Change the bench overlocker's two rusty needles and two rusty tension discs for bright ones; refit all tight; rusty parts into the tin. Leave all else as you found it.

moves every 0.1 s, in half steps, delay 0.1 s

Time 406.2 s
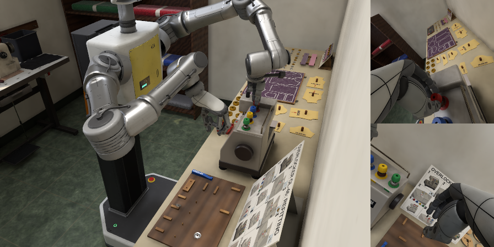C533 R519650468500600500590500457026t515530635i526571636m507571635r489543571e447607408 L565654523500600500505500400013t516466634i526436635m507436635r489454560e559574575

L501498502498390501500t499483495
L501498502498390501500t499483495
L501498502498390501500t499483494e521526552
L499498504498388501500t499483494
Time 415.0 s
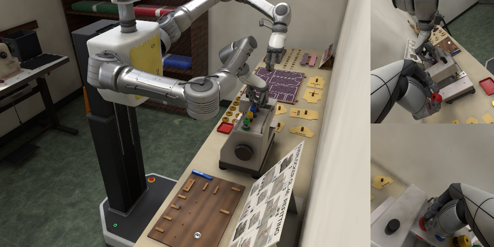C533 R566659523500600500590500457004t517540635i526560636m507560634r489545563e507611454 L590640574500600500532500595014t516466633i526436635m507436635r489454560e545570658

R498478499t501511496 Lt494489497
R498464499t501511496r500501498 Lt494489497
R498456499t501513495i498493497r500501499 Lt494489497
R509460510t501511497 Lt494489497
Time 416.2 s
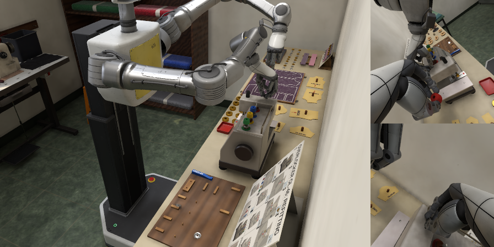C533 R577655535500600500590500457002t517542634i526560636m506559635r489546560e513608468 L590640574500600500532500595014t516466633i526436635m506437635r489454560e545570658

R498510501t500509497 Lt494489497
Rt500509497 Lt494488497
R496498499t500510497 Lt494488497
Rt500510497 Lt494489496
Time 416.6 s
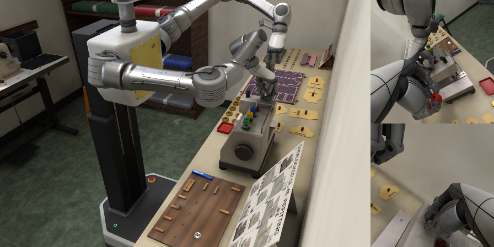C533 R577657535500600500590500457003t517541634i526560636m506560635r489546560e513609468 L590640574500600500532500595014t516466634i526436635m506437635r489454560e545570659

Rt500510497 Lt494489496
Rt500508498i499494498m500498499 Lt494489496
Rt500503499i500498499m500499499 Lt494489497
Rt500500499i500501500m500501500 Lt494489497
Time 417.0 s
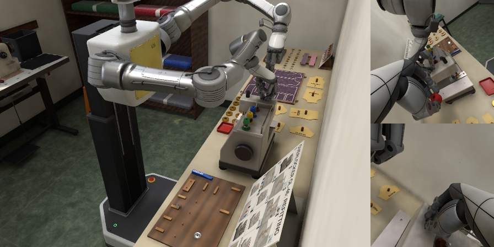C533 R577657535500600500590500457003t517540635i526560636m506560635r489546560e513609468 L590640574500600500532500595014t516466633i526436635m506437635r489454560e545570659

Rt500499500 Lt494489497
Ri499501500m500501500 Lt494488497
Rt500499500m500501500 Lt494488496
Rt500498500i500503500m500503500 Lt494488496
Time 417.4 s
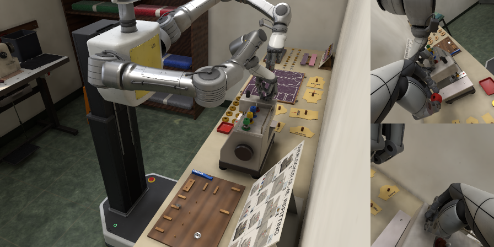C533 R577657535500600500590500457007t517539635i526562636m506561635r489546560e513609468 L590640574500600500532500595014t516466634i526436635m506437635r489454560e545570659

Rt499494499i500508499m500508500r500499503 Lt494489496
Rt499493500i500508500m500509501r500499506 Lt494489497
Rm500506501r500499506 Lt494489497
Ri500502500r500499506 Lt494489497
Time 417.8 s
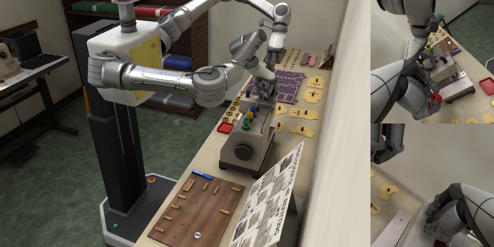C533 R577657535500600500590500457021t516532634i526570636m506570635r489545565e513609468 L590640574500600500532500595014t516466634i526436635m506437635r489454560e545570658

Rr500499505 Lt494488496
Ri500499500r500499504 Lt494488496
Rr500499503 Lt494488496
Lt494489497
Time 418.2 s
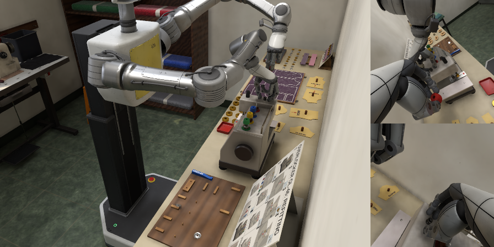C533 R577657535500600500590500457022t515531634i526570636m506570636r489544571e513609468 L590640574500600500532500595014t516466633i526436635m506437635r489454560e545570659

Lt494489497
Lt494489497
R498496499i500501500 Lt494488496
R498482499t499496500i500505500m500504500 Lt494488496
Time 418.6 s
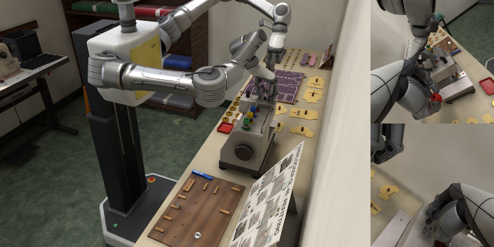C533 R577657535500600500590500457022t515531634i526569636m506570636r489543571e513609468 L590640574500600500532500595014t516466634i526436635m506437635r489454560e545570659

R495468497t499494500i500507500m500506500 Lt494488496
R487464489 Lt494489497
R475468478e494490479 Lt494489497
R463480462e485502461 Lt494489497
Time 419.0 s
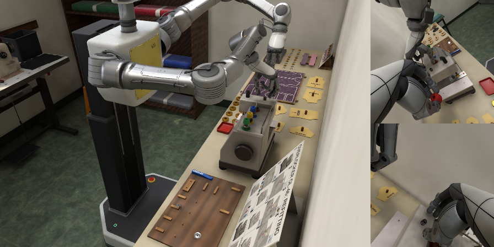C533 R575650533500600500590500457034t514526634i526576636m506576636r489543571e512605465 L590640574500600500532500595014t516466634i526436635m506437635r489454560e545571659

R453492451e478506448 Lt494488496
R457502456e481506453 Lt494488496
R466510468e483510467 Lt494488496
R481508482 Lt494489497
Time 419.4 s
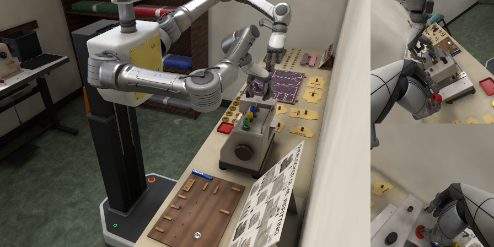C533 R566650524501600500590500457034t514526634i526576636m506576636r489543571e507606455 L590640573500600500532500595014t516466633i526436635m506437635r489454560e545570659

Lt494489497
Lt494489497
Lt494488496
R496500499 Lt494488496
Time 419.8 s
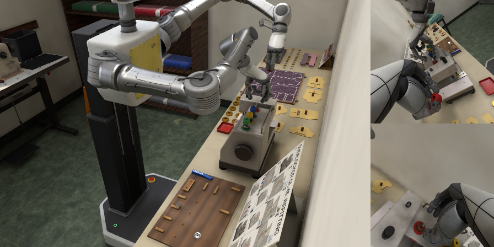C533 R566651523500600500590500457035t514526634i526576636m506576636r489543571e507606455 L590640574500600500532500595014t516466634i526436635m506437635r489454560e545570659

R496514499 Lt494488496
R496530499 Lt494489496
R498538499 Lt494489497
R498538499 Lt494489497
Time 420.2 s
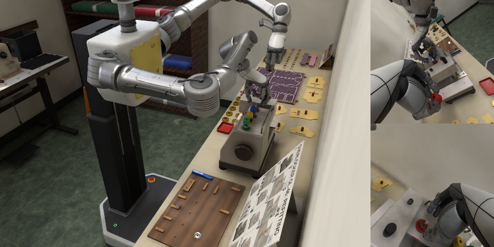C533 R566657523500600500590500457035t514526634i526576636m506576636r489543571e507610454 L590640574500600500532500595014t516466633i526436635m506437635r489454560e545570659

R498532499 Lt494489497
R496526499 Lt494488496
R496514501 Lt494488496
Lt494488496
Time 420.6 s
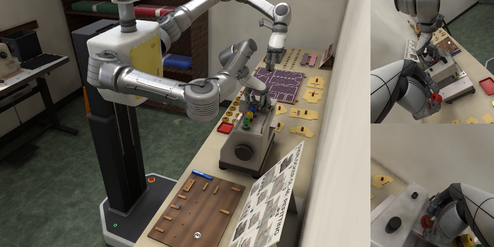C533 R565662523500600500590500457034t514526634i526576636m506576636r489543571e506613454 L590640574500600500532500595014t516466633i526436635m506437635r489454560e545570659

Lt494489497
R498500499 Lt494489497
Rt500503500i500497500m501498500 Lt494489497
Rt501506500i500494500m501495500 Lt494488496
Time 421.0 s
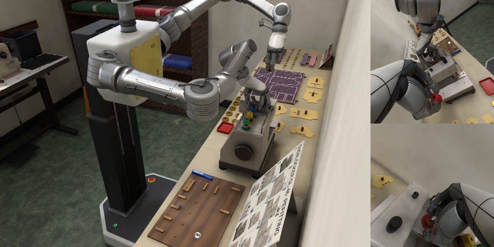C533 R566662523500600500590500457035t514525634i526576636m506575636r489543571e507613454 L590640574500600500532500595014t516466634i526436635m506437635r489454560e545570658

Rm500495500 Lt494488496
Rt501507500i500493500m500494500 Lt494488496
Rt501507500i500494500m500494500 Lt494489496
Rt501508500i500494500m500494500 Lt494489497
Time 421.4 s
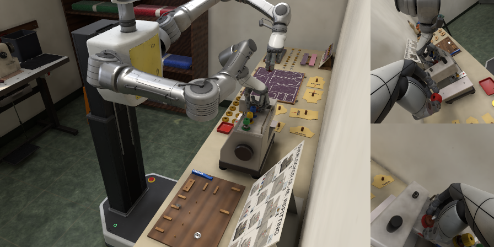C533 R565662524500600500590500457026t515527635i526569636m507569636r489543571e506613454 L590640574500600500532500595014t516466633i526436635m506437635r489454560e545570658

Rt502510499i500499499m500499499 Lt494489497
Rt502512499m500500499 Lt494489497
Rt502513498 Lt494488496m501506497
Rt502513499 Lt494488496
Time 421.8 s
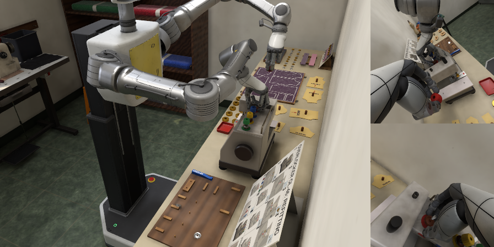C533 R565662524500600500590501457025t515528636i526569636m507569636r489543571e507613454 L590640574500600500532500595014t516466634i526436635m506437635r489454560e545570658

Rt502514498 Lt494488496
Ri499499500 Lt494489496
Rt503516498 Lt494489496
Lt494489497
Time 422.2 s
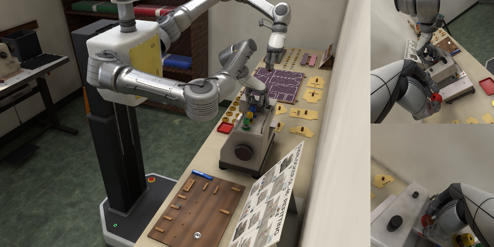C533 R565662524499600500590501457024t515529637i526570636m507569636r489543571e506613454 L590640574500600500532500595014t516466633i526436635m507436635r489454560e545570658

Rt503517498 Lt494488497
Rt502515496i500497499m500497499 Lt494488497
Rt502514495i499495498m500496498r500501498 Lt494488497
Rt502518494i499493498m499494498r500500497 Lt494488496
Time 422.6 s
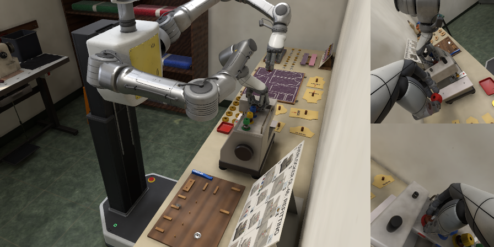C533 R565662524500600500590501457017t516535636i526569635m507568635r489543571e506613454 L590640574500600500532500595014t516466634i526436635m508436635r489454560e545570658

Rt502518494r500500497 Lt494488496
Rt502518495r500500497 Lt494488496
Rt502518495r500500497 Lt494488496
Rt502517495r500500497 Lt494488496
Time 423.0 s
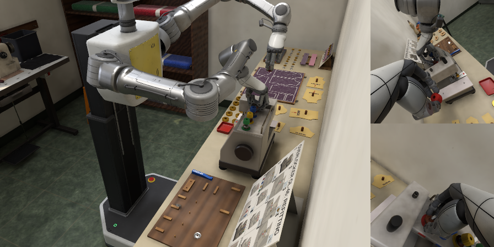C533 R565662524500600500590500457015t516536636i526569635m506567635r489544567e506613454 L590640574500600500532500595014t516466633i526436635m508436635r489454560e545570658

Rt502517495r500500497 Lt494489496
Rt502517495r500501497 Lt494489497
R499488498t501517495r500501497 Lt494489497
R499472498t501517495r500501497e502490501 Lt494488497
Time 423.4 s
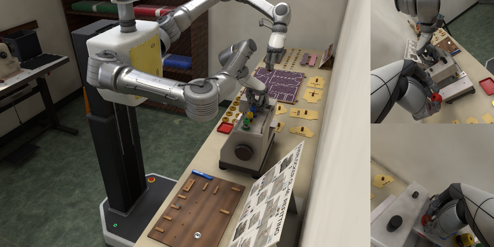C533 R565661523500600500590500457015t516537636i526569635m506566635r489544563e507612454 L590640574500600500532500595014t516467633i526436635m508436635r489454560e545570658

R499460498t501517495e503486503 Lt494488497e503502495
R498454501t501517495r500501498 Lt494488496
R488454508t501517495i499493498 Lt494488496
R472462518t501516495r500502499e507466511 Lt494488496
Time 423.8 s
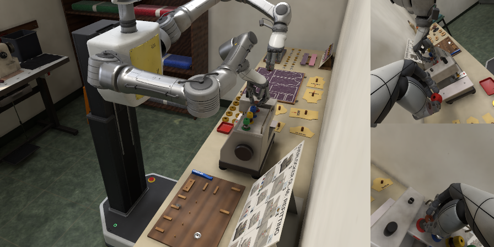C533 R564653524500600500590500457015t516538635i526570636m506567635r489545561e507608455 L590640574500600500532500595014t516466634i526436635m508436635r489454560e545570658

R445476540t500511496i499493498m501498499e510442522 Lt494488496
R422494556t500512496e513436532 Lt494489496
R410504564t500512497m500497499e516442543 Lt494489496
R408508566t500513496i499492498m500496498e517438555 Lt494489497
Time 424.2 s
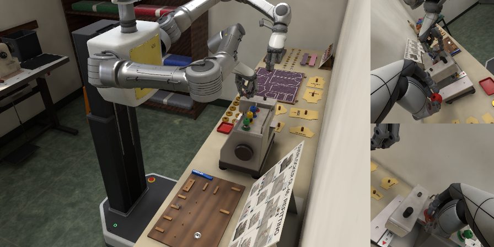C533 R550651535501600500590499457015t516538635i526570636m507568635r489547560e510595461 L590640574500600500532500595014t516466633i526436635m508436635r489454560e545570658

R419522570t500514496m500495498e520444573 Lt494488497
R435540572t500515496i498491498e523470585 Lt494488497
R459562571t500514496e527514584 Lt494488497
R485578566t500514496 Lt494488496
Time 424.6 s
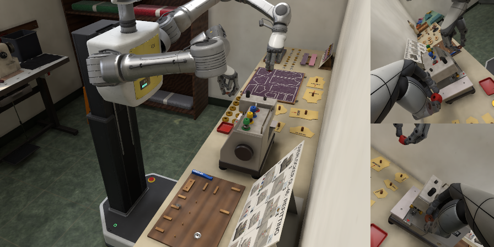C533 R537660551501600500590499457015t516538636i526570636m507567635r489547560e515589478 L590640574500600500532500595014t516466634i526436635m508436635r489454560e545570658

R498588563t500514495 Lt494488496
R504590559t500514495i499491497 Lt494488496
R505590555t500514495 Lt494489496
R504590546t500514496 Lt494489496
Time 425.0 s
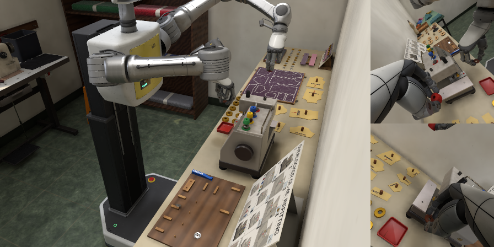C533 R538680564500600499590500457015t516538635i526570636m507567635r489547560e518602493 L590640574500600500532500595014t516466633i526436635m508436635r489454560e545570658

R502586531t500514496e501572535 Lt494489497
R500582515t500514496e496582518 Lt494488497
R499576504t500515496e492590500 Lt494489497
R498566501t499515496e489580499 Lt494488497
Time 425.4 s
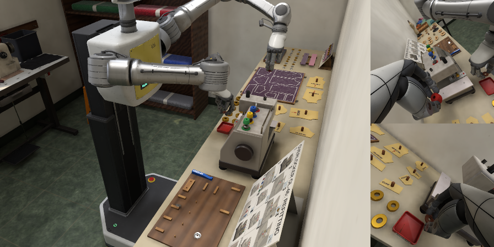C533 R539698568500600500590500457015t516537635i526570635m507567635r489547560e518618498 L590640574500600500532500595014t516467634i526436635m508436635r489454560e545570658

R498540499t499515496e493546496 Lt494488496
R498514499t499513496i499492498m500497499 Lt494488496
Rt499512496i499493498 Lt494488496
Rt499511496 Lt494489497
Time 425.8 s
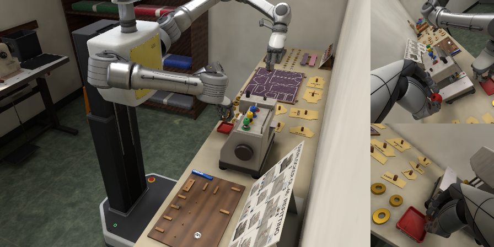C533 R538704568500600500590500457015t516537635i526570636m507567635r489547560e517624498 L590640574500600500532500595014t516466633i526436635m508436635r489454560e545570658

R498500499t499511497 Lt494489497
R500518500t499511497e495524497 Lt494489497
R502540501t499511497e488552495 Lt494488496
R502546501t499512497e487554499 Lt494488496
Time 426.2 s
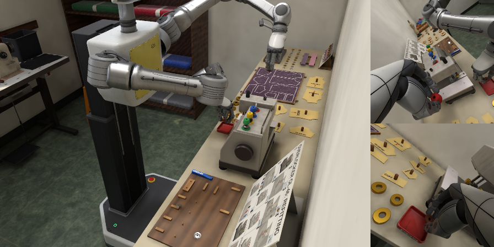C533 R539708569500600500590500457015t516537635i526569635m507567635r489547560e516630498 L590640574500600500532500595014t516467634i526436635m508436635r489454560e545570658

R502540499t499512497e487548497 Lt494488496
R500536500t499512497e484550496 Lt494489497
R498530499t499511497e487540497 Lt494489497
R496518499t499511496e492522500 Lt494489497
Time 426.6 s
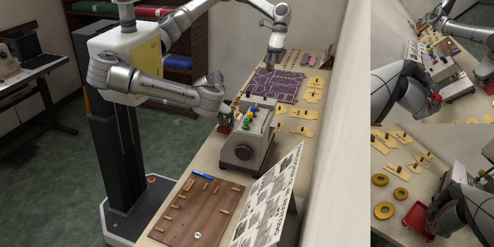C533 R540716569500600500590500457015t516537636i526569635m507567635r489547560e513639497 L590640574500600500532500595014t516467634i526436635m508436635r489454560e545570658

Rt499511496 Lt494488496
Rt499512496 Lt494488496
Rt499513496i498493498 Lt494488496
Rt499511497i499494498 Lt494489497
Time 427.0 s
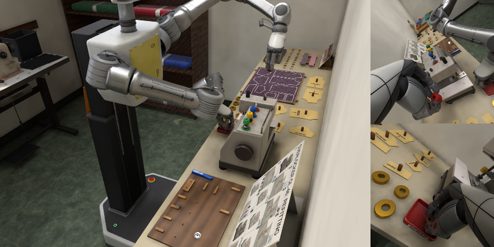C533 R540717569500600500590499457015t516537635i526569635m507567635r489547560e513640497 L590640574500600500532500595014t516466633i526436635m508436635r489454560e545570658

Rt500504499i500498500m500499500 Lt494489497
Rt500499500i501500500m500501500 Lt494489497
Ri500501500 Lt494488497m499506498
Rt500499500i500501500m500502500 Lt494488496
